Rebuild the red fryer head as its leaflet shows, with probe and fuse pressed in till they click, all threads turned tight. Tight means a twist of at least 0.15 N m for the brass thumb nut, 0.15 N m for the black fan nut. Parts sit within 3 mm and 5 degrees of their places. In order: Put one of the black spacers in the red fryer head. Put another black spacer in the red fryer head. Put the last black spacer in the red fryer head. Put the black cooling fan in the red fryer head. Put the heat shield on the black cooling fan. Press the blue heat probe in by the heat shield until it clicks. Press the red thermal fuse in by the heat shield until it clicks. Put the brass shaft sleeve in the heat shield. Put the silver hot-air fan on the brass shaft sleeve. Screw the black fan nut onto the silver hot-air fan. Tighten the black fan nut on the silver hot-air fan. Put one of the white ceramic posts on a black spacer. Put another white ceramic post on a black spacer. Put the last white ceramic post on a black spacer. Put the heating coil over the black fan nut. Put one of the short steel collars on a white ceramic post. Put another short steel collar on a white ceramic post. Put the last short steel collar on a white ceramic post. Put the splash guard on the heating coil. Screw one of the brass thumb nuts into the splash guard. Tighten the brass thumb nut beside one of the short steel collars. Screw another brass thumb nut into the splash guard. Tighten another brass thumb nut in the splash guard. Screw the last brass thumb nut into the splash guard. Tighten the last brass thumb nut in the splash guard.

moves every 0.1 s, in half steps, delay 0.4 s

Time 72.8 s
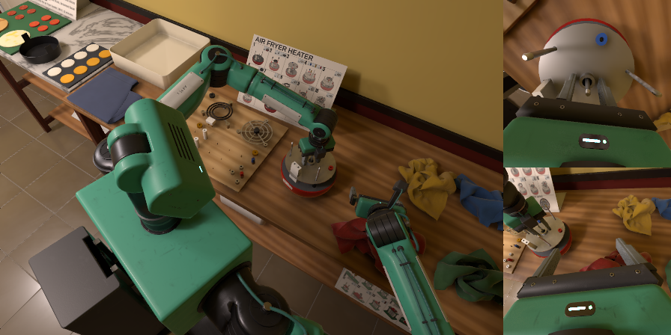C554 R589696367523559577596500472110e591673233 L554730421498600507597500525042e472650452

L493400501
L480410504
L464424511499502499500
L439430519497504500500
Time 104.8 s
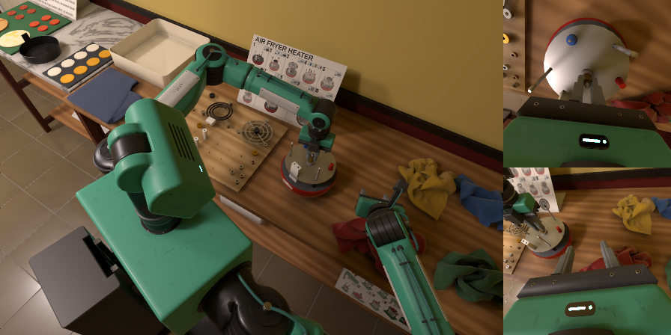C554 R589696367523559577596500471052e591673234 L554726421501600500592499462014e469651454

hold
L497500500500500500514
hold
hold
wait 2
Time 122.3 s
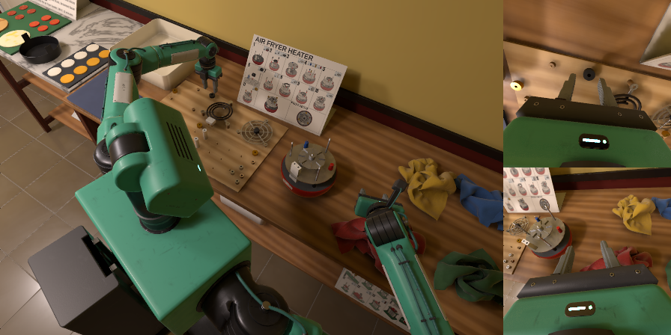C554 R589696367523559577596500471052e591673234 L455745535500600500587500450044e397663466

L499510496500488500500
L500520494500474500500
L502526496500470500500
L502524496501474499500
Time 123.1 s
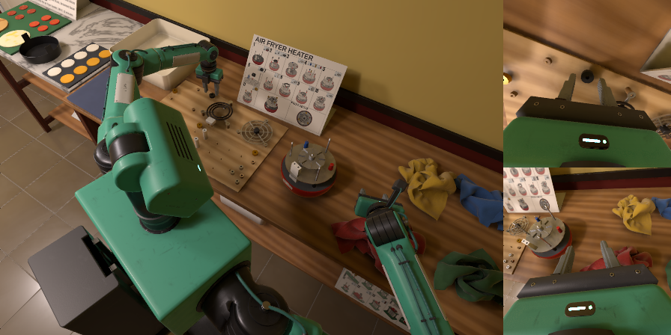C554 R589696367523559577596500471052e591673234 L456750534500600500595500467044e398665467

hold
L499496496500500500460
L499496496500500500460
L499498499500500500467
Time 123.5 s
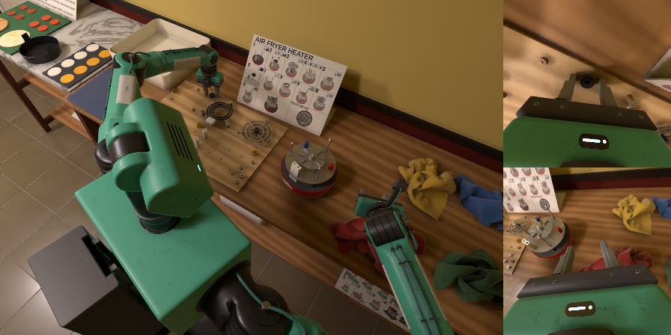C554 R589696367523559577596500471052e591673234 L456753534500600500595500470044e399666467

hold
hold
L500498497
hold
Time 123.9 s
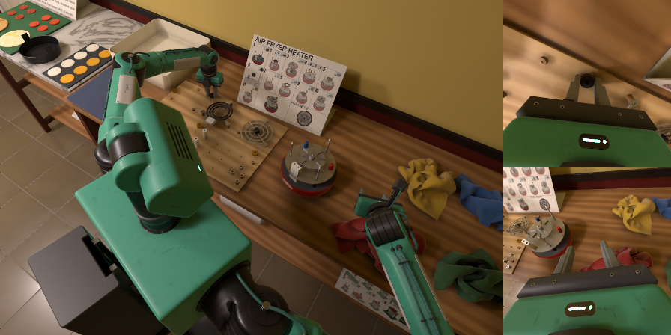C554 R589696367523559577596500471052e591673234 L455753534500600499595500470026e398666467

hold
L500472497e500486500
L503446492500498500500e494472500
L517428477500492500500
L532428461500486500500
L549434443500484500500
L561440433500482500500
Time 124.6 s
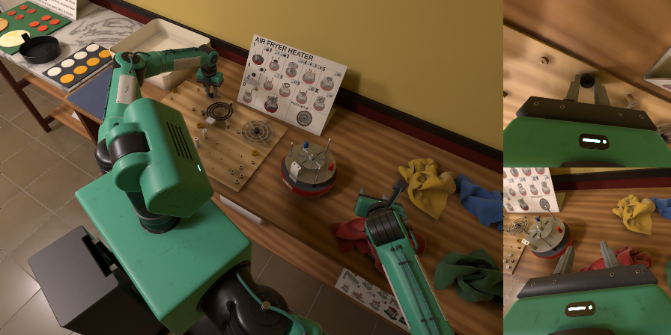C554 R589696367523559577596500471052e591673234 L456750534500600499595500470026e397663467

L565446426500480500500
L567450422500480500500e513480502
L568456420500482500500e518478502
L568458420499482499500e525480504
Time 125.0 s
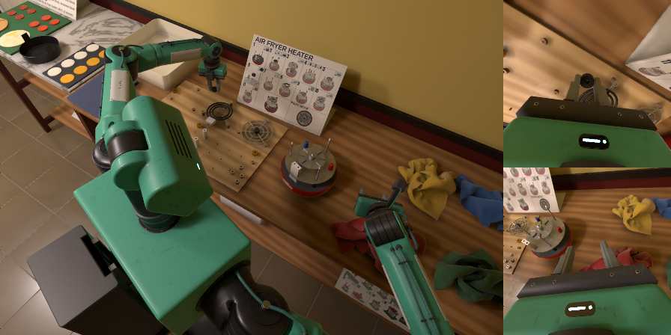C554 R589696367523559577596500471052e591672234 L463736525500600500598500480026e394658466

L568462420499482499500e532484506
L570464419500480500500e538484506
L570466419500480500500e546482507
L571466418499482499500e548482506
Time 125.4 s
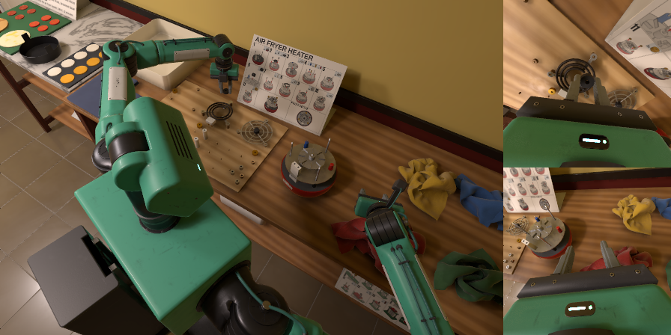C554 R589696367523559577596500471052e591673234 L478726508500600500600500494026e396654466

L571468418499482499500e553486506
L570470419500482500500e561484505
L569474418500480500500e564480502
L571474418499480499500e567480500
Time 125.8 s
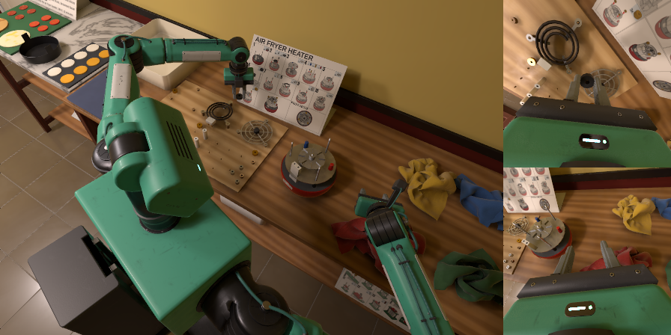C554 R589696367523559577596500471052e592673234 L492719492500600500600500508026e404650467

L571474418499482499500
L571476418500482500500
L571478418500482500500
L570480416500482500500e583484488
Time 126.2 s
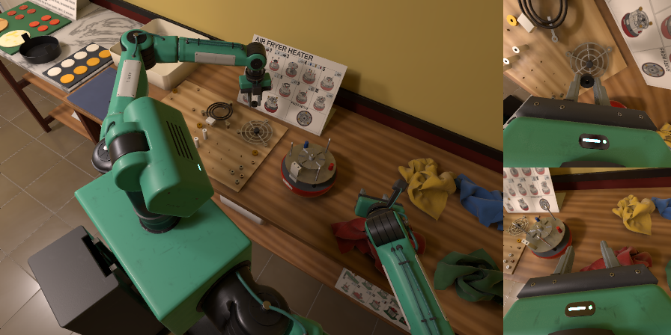C554 R589696367523559577596500471052e591673234 L507714475500600500598500522026e417646468

L570482416499480499500e582480483
L571484418499480499500e588480478
L571488418499482499500
L570492416500482500500
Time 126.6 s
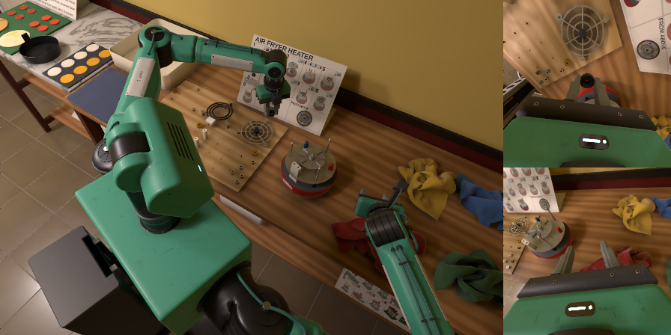C554 R589696367523559577596500471052e591673234 L523709457499600500594500535026e433643466

L570498416501482499500
L570506419501482499500
L559518431499482499500e574506466
L544528447499486499500e560510471
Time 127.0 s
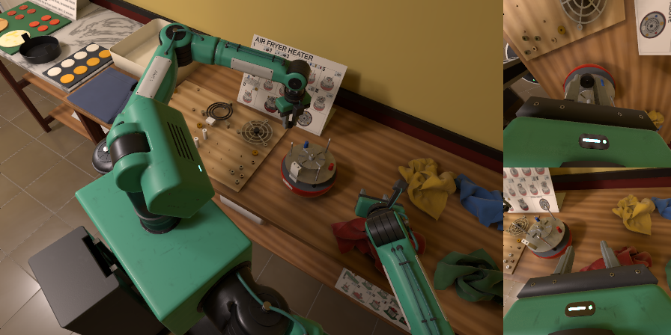C554 R589696367523559577596500471052e591673234 L538706440500600500588501547026e451639461

L524536470499490499500
L508536488
L499522499
L497506500501500499500
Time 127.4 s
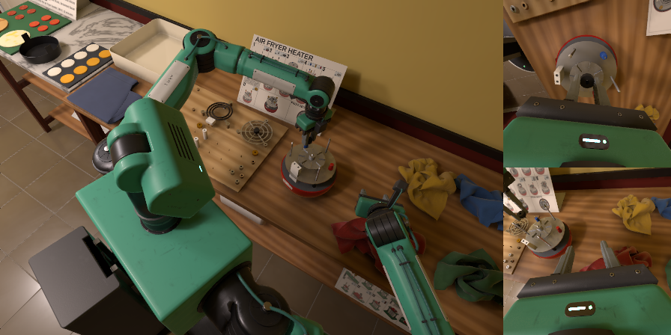C554 R589696367523559577596500471052e591673234 L552709424499600500581501559026e466640454

hold
hold
hold
hold
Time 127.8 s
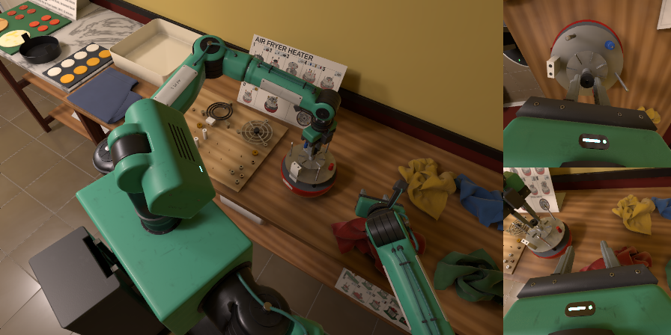C554 R589696367523559577596500471052e592673234 L555715421500600499579500561026e468643453

L494498502
L493498504
hold
hold
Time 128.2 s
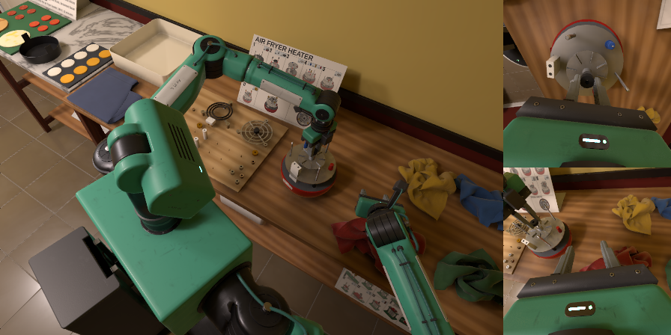C554 R589696367523559577596500471052e591673234 L555715421500600500579500561026e469643453

hold
L500502497
L500506494499500501500
L499510496
